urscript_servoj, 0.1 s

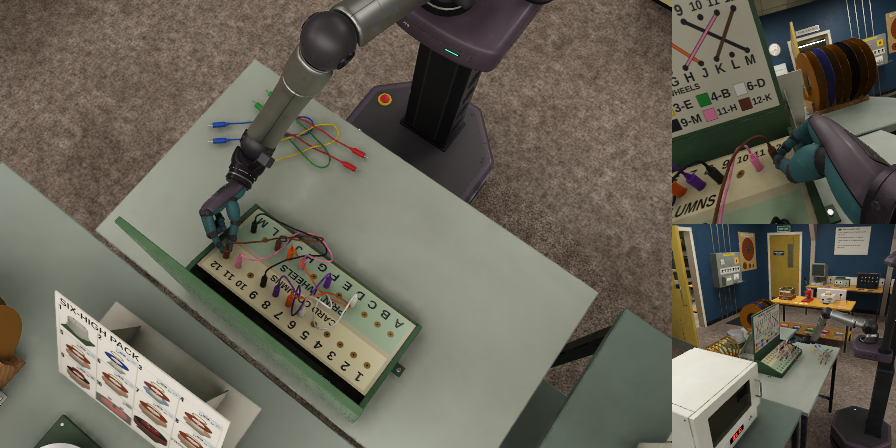R joints 8 80 -14 75 -26 -66 78, 752 -66 923, 64 64 -42, 77 -51 39, 0, tips 18 42 123, 16 54 125, 7 45 62, -10 43 56, -22 42 50. Torso joints 789. Base. Camera 912 357 2192, -25 -20 -95, -60 80 -1
servoj([0.1432, 1.4001, -0.2391, 1.3103, -0.4461, -1.1598, 1.3650])
rq_move(255)
set_thumb([0.018, 0.042, 0.123])
set_index([0.016, 0.054, 0.125])
set_middle([0.007, 0.045, 0.062])
set_ring([-0.010, 0.043, 0.056])
set_little([-0.022, 0.042, 0.050])
set_torso([0.789])
set_base([0.000, 0.000, 0.0000])

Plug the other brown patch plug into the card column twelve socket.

servoj([0.1376, 1.4144, -0.2340, 1.2982, -0.4335, -1.1607, 1.3485])
rq_move(254)
set_thumb([0.015, 0.057, 0.117])
set_index([0.019, 0.037, 0.117])
set_base([0.000, 0.000, -0.0004])
